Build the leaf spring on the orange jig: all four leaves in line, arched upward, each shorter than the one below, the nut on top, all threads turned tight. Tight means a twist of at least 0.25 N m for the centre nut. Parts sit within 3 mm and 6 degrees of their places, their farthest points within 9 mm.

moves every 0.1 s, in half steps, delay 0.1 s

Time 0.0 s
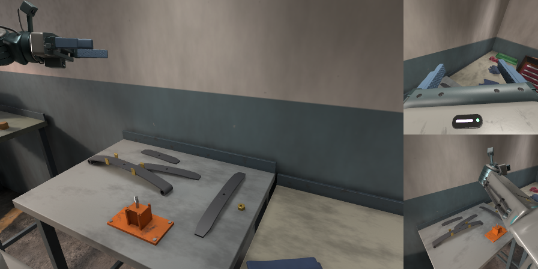C524 R440518411599508509511472405110e312531355

hold
B502500495
B505500482
R503500500 B510500463
B515499446
B519499435
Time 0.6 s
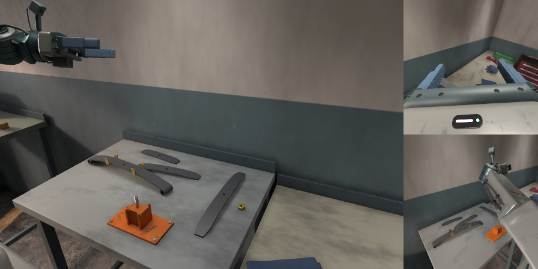C524 R450517408600508500502472404110e318530364

B521499432
R501500499 B520499433
B518499438
B515499449
B510500466
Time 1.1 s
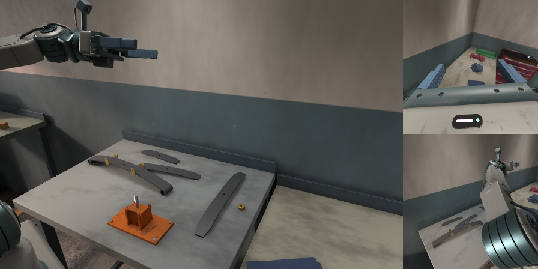C524 R475518397597508477480472406110e335530384

B505500485
R496498500
hold
hold
hold
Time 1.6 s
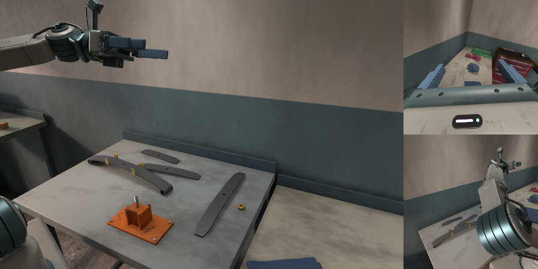C524 R477518396596508474477472407110e338530386

hold
hold
R501502498502500501500
R500506496506502501500
R502512489512504503500
R502520485520506505500
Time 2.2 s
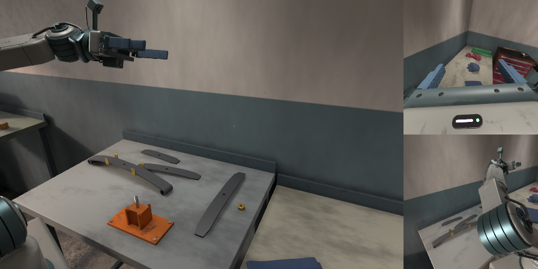C524 R477518395596509474477475406110e338530386

R502528480528510508500
R500536477538514511500
R499546474543516514500
R498554473551520516500
R492564474556524520500
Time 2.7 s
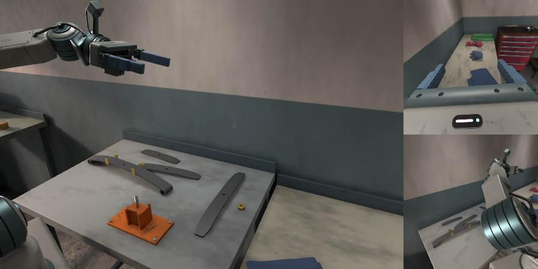C524 R477528389591527469467502406110e341526383

R486574480561528523500
R478582487566534526500
R471588494570538531500
R459592506572542536500
R448590518572546543500e531468476
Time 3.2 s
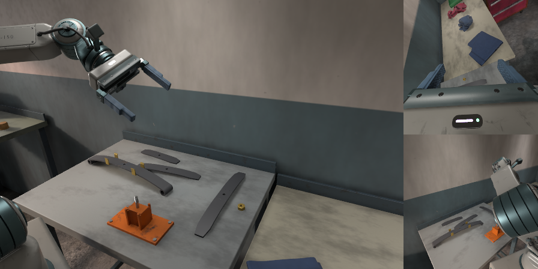C524 R471549386570565472436541435110e346518378

R436584534573550549500e535468477
R424572550574554556500
R411556563571558564500
R402530574568558573500
R402502581563558578500e551458449
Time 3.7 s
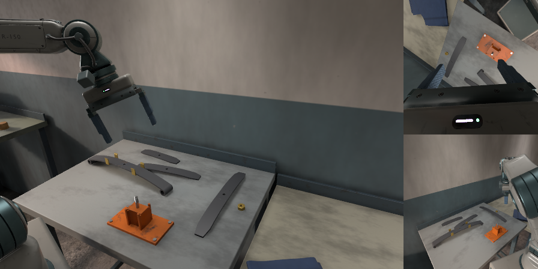C524 R451568398521598504402521502110e356509370

R413474576554554577500e555458440
R432456562541550571500e558460434
R458452547527544560500e561464429
R482462534513540548500e562468432
R502476527504534535500e564474440
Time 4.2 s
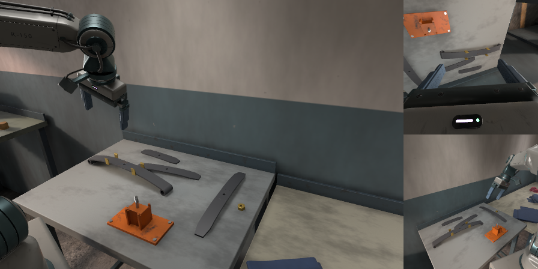C524 R433559415473586543422454542110e370500353

R512488526497532528500e564480452
R519498527493532526500e565486462
R521506531492532525500e568488473
R519514535489532526500e569492483
R517520541485532526500e569494495
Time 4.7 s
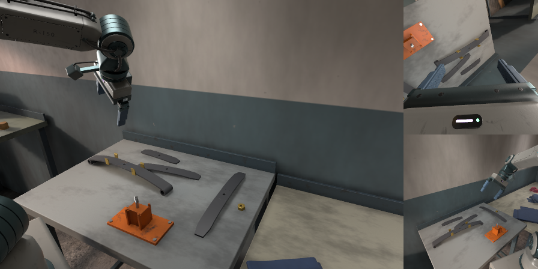C524 R437558423465580549452440564110e388496344

R514528546483532525500e569498506
R512536549481532524500
R510542550479532523500
R504548551478532522500
R500552554476530521500e551510540
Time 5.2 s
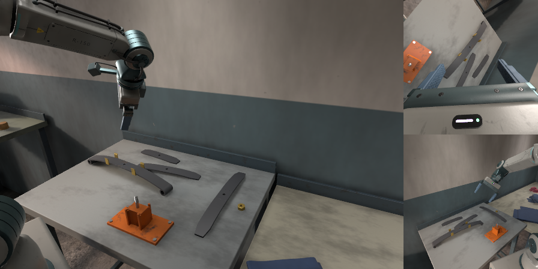C524 R440567435461580545487446583110e405496349

R496556554475528518500e542512551
R489562557475530515500e535514558
R487566557474530512500e529514557
R485562549476528509500e521516555
R482562545477526507500e513518557
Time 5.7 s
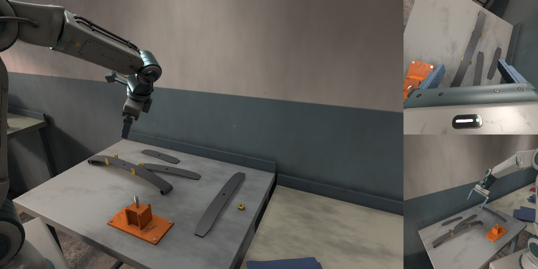C524 R438583449460584537517467593110e414500363

R479562543478524505500e507518555
R476560539479522504500e502518555
R476556537481522500500e497518552
R478552533482520499500e492518549
R478550529483518497500e488518547
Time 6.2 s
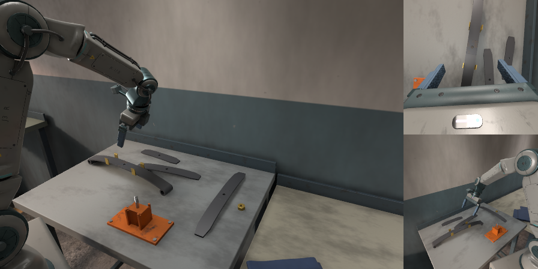C524 R432599460464589528538487592110e415505377

R479546527485516498500e488516544
R479540523488516497500e486516538
R481536519489514496500e485514533
R484532516490512497500e485514528
R485528514492510498500
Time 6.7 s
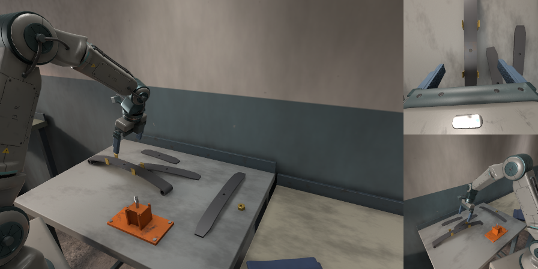C524 R427610466469593521550497586110e411509387

R488522512495508497500
R490516508495506497500
R492510505497504498500
R496506502
R499504502
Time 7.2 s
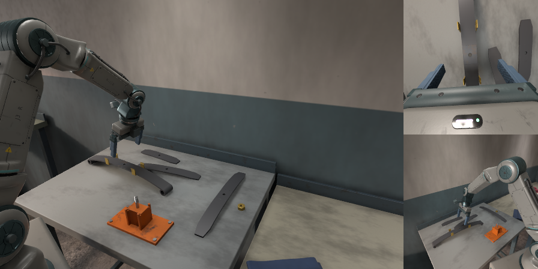C524 R424615469472594518555500583110e409511391

hold
R500500500
hold
hold
hold
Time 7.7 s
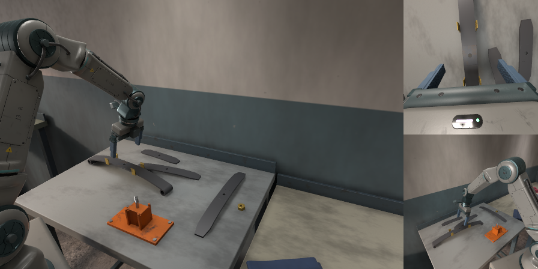C524 R424615469472594518555500583110e409511391

R499506502500500500460
R496514502500500500460
R493528503500500500460
R491538504
R487548506
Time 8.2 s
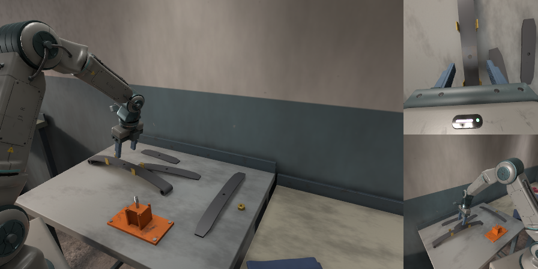C524 R423620469473594518555500583064e410513394

R486556508
R486556508
R489548507
R491536504501500498500
R492526502
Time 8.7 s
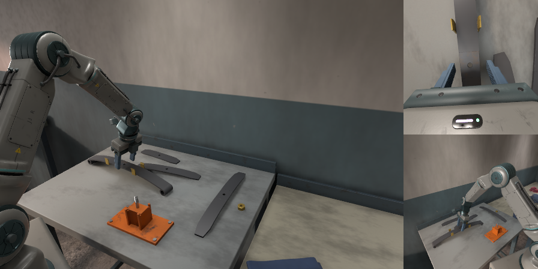C524 R419634471473595518555500583064e411518400

R496516502
R499508502500500500460
R499504502500500500460
R499502502500500500460
R499502502500502500490
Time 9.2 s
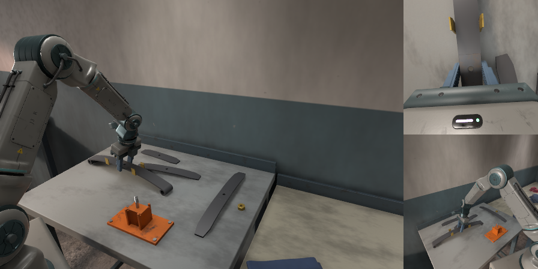C524 R419636471473595518555500583042e411519402

R500502500500502500490
R500502500500500500490
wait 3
R500494500
R501484498
R504466489
R510444476
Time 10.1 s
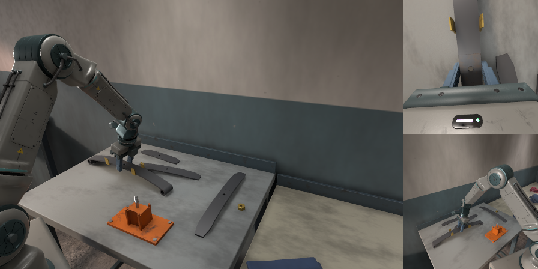C524 R419634471473595517555500583042e411518400

R518432455502498501500
R527426439500496500500
R533434422500496500500
R536448412
R540462405500498500500
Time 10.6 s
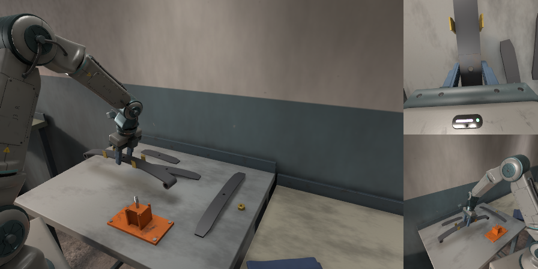C524 R426619454473595517553500585042e410507383

R542470404500496500500
R541476401
R542480399500498500500
R542484399500498500500
R541488401500496500500
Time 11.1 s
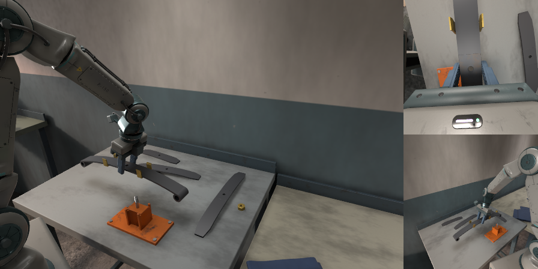C524 R436614428472595516549499587042e411501367

R540494403
R539498407500498500500
R534504420
R526506437497498501500
R517506459
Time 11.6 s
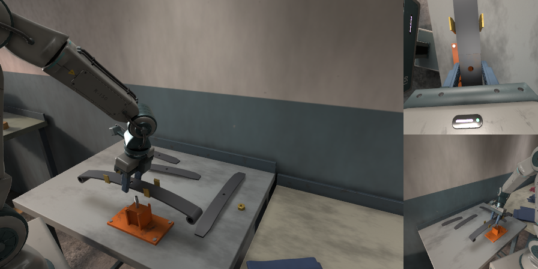C524 R445616406472595515547500588042e411499359

R509502477500500500500
R505498491
R502496497
R501494498
hold
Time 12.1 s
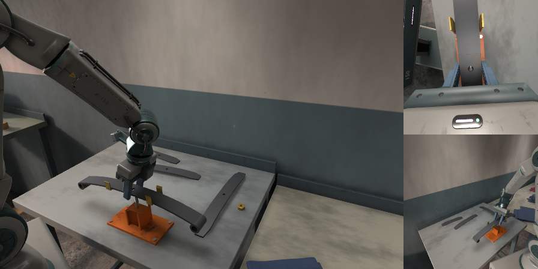C524 R447617403472595515547500588042e412499359

hold
hold
R501498498
R504504498
R507510497
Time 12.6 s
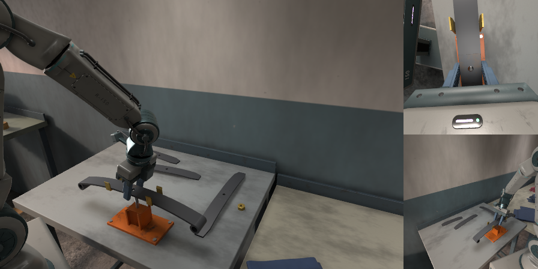C524 R447618403472595515547500588042e413499360

R508514495500498500500
R505518496
R502522497
R501526498
R500530500
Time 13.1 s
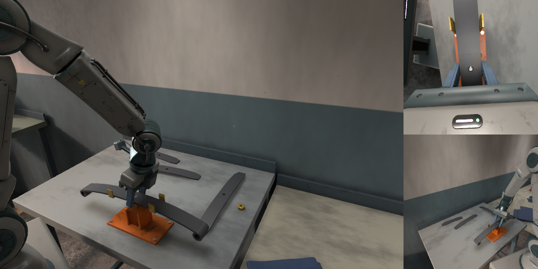C524 R448625403472595515546500589042e417501364

R501528498
R501522498
R501512498
R500502500
R500496500
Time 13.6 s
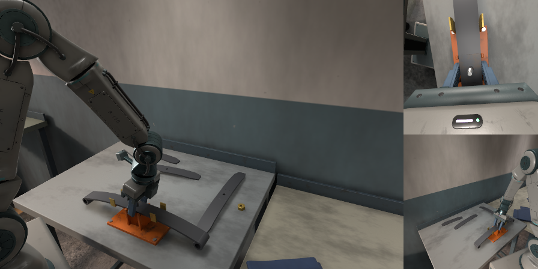C524 R448632403472595515546500589042e421504369

hold
hold
R498500499500500500522
hold
hold
hold
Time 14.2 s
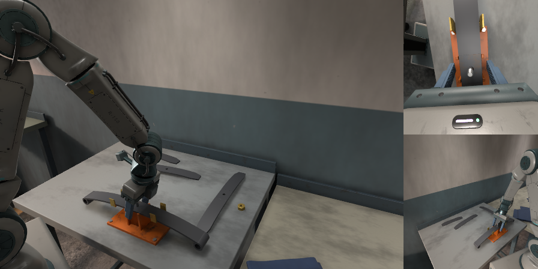C524 R448632403472595515546500589064e421503369

R500498500
R500490500500502500500
R503478499500508500500
R506464501500514500500
R511452504500522500500
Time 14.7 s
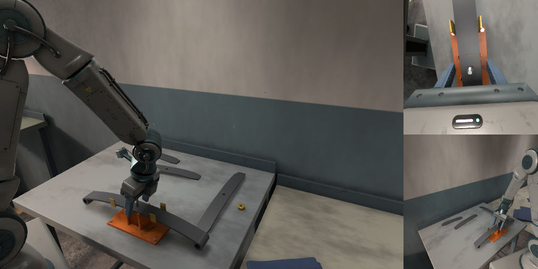C524 R449627403472595516551500586064e418502366

R521446508500528500500
R531448511502534501500
R542454516502536501500
R550464518500536500500
R558472521500536500500
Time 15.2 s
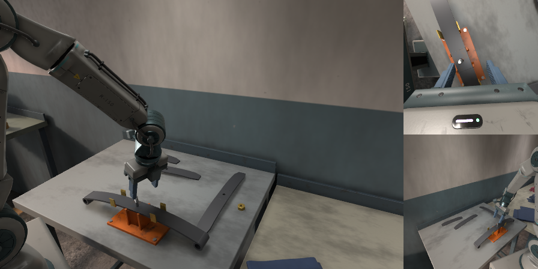C524 R458615406479595524574500567064e414499360

R562482521500538500500
R565490520500538500500
R567496521501536498500
R566500523503536499500e521514531
R566504523503536499500
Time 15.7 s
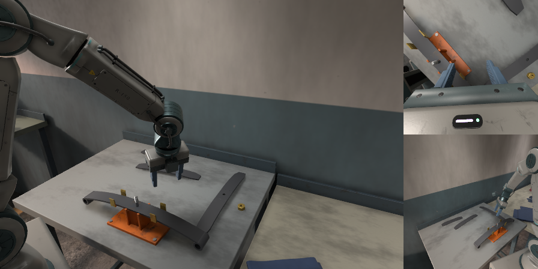C524 R475612412488594531592499538064e419502365

R564508522500538500500
R565512520500538500500
R564514522501536498500
R564516522501536498500
R564518522501538498500
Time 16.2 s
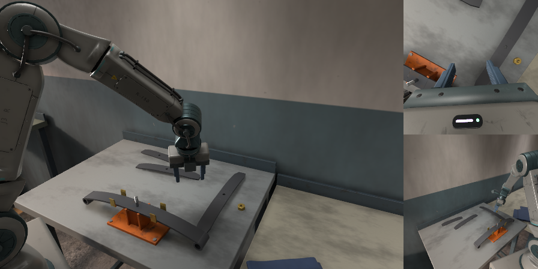C524 R492616418499594533600499505064e426507374

R562522521501538498500
R559526522502536501500
R558528521502536501500
R558532521501538498500
R549534520501534498500
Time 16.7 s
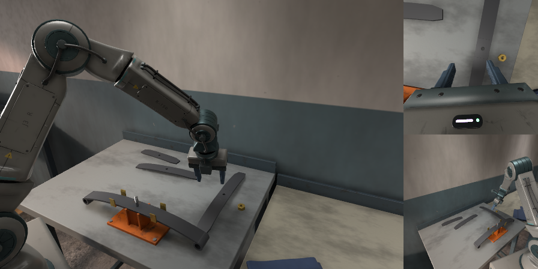C524 R508623423510594532596500471064e433515384

R538534518500530500500
R529528513500524500500
R517518510501516498500
R509510505501508498500
hold
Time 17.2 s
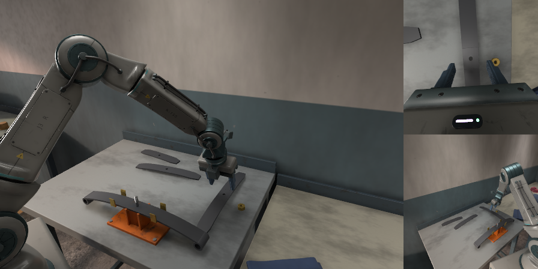C524 R515629427516594530588500453064e437521391

hold
hold
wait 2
R501506503
R501516505
R505532510
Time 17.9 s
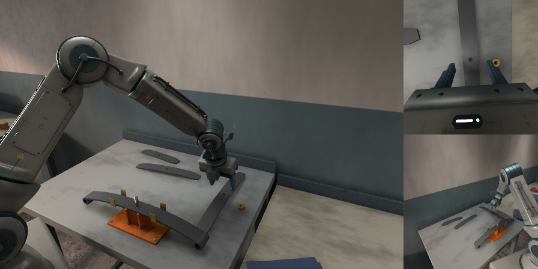C524 R515631427516594530588500453064e438522391

R508542514
R508540514500502500500
R505532510
R503520507
R501512503500500500460
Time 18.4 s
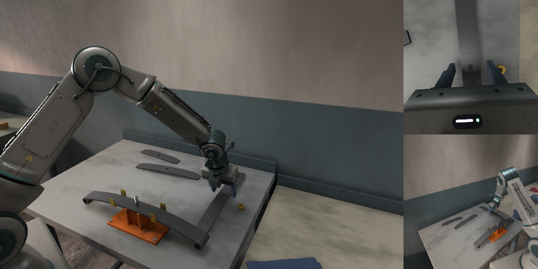C524 R516640430517594530588500452064e442527395

R502504501500500500460
R500502500500500500460
R500502500500500500490
R500502500500500500490
R500502500500500500490
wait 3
R500494500
R500484500
R500466500500498500500
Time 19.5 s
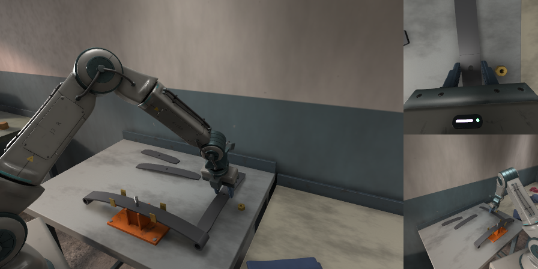C524 R516640430516594530588500452042e442528395

R500448500501496498500
R495430497501488498500
R489426496501482498500
R481428493500474500500
R473436491500468500500
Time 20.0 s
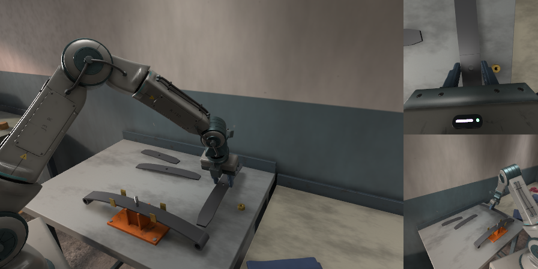C524 R515626430514594531592499462042e436520390

R466442487500466500500
R456448483502464501500
R447456480502464501500
R443464478500464500500
R439470477500466500500
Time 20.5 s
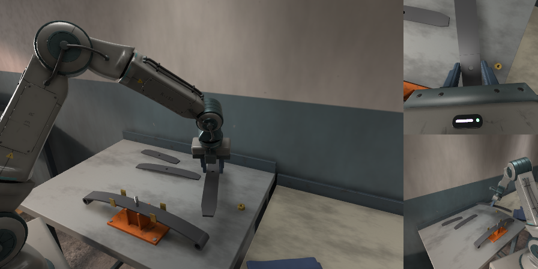C524 R504613426502594534600500494042e431511380

R436474478500464500500
R436480475500464500500
R435484473500464500500
R435488473500466500500
R435490473500464500500
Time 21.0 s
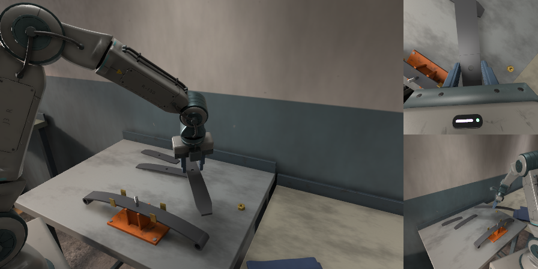C524 R487609420491594532596499528042e423505370

R434492474500464500500
R434494474499464502500
R434498474499466502500
R435500473502466501500
R436502471502464501500
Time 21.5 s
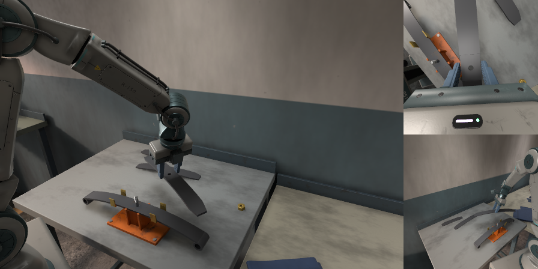C524 R469609413481594527581500558042e417501363

R438504472500464500500
R437508474499464502500
R438512475499464502500
R447514475500468500500
R458514480500474500500
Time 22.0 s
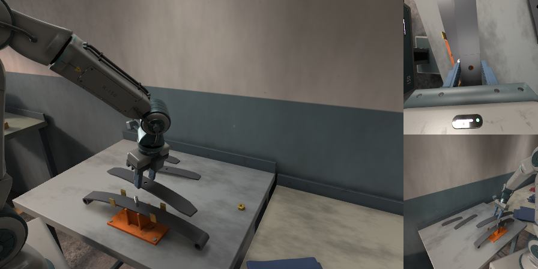C524 R453612406472594519557500582042e412499358

R472510488500482500500
R485506493500490500500
R493502496
hold
hold
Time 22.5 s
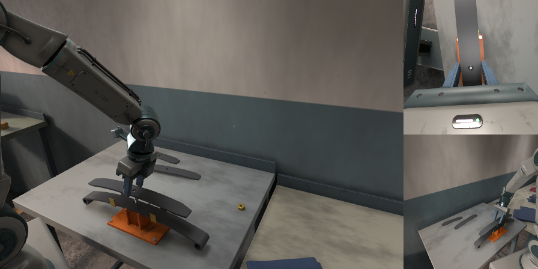C524 R447615403471594516547500588042e411499358

hold
R501498498
R504502498
R505510496
R505514496
R502518497
